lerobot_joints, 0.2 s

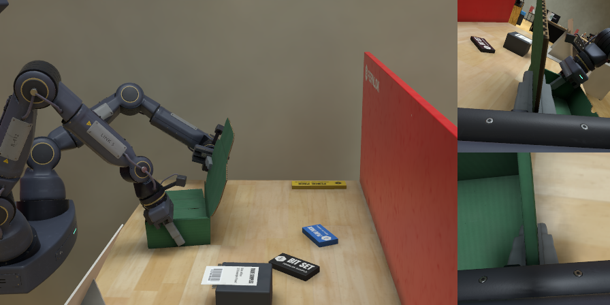R joints -25 33 -20 111 -35 17 33, 521 -150 21, 43 3 -90, 7 -100 0, 9. L joints 20 57 14 68 59 79 -103, 607 93 140, 8 -100 1, -94 -7 34, 2. Torso joints 395. Base. Camera 665 -1451 649, 0 96 -29, 100 -1 -4
{"right_j1.pos": -25.1, "right_j2.pos": 33.3, "right_j3.pos": -19.9, "right_j4.pos": 110.8, "right_j5.pos": -34.6, "right_j6.pos": 17.2, "right_j7.pos": 33.1, "right_grip.pos": 8, "left_j1.pos": 19.9, "left_j2.pos": 57.0, "left_j3.pos": 14.3, "left_j4.pos": 67.5, "left_j5.pos": 59.4, "left_j6.pos": 79.1, "left_j7.pos": -103.3, "left_grip.pos": 2, "t1.pos": 394.6, "forward.pos": 0.0, "left.pos": 0.0, "turn_left.pos": 0.0}

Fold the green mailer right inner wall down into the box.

{"right_j1.pos": -25.6, "right_j2.pos": 33.7, "right_j3.pos": -20.8, "right_j4.pos": 110.9, "right_j5.pos": -34.7, "right_j6.pos": 16.8, "right_j7.pos": 34.0, "right_grip.pos": 0, "left_j1.pos": 19.7, "left_j2.pos": 57.4, "left_j3.pos": 14.2, "left_j4.pos": 67.1, "left_j5.pos": 59.8, "left_j6.pos": 79.2, "left_j7.pos": -99.8, "left_grip.pos": 0, "t1.pos": 394.6, "forward.pos": 0.0, "left.pos": -0.1, "turn_left.pos": 0.0}
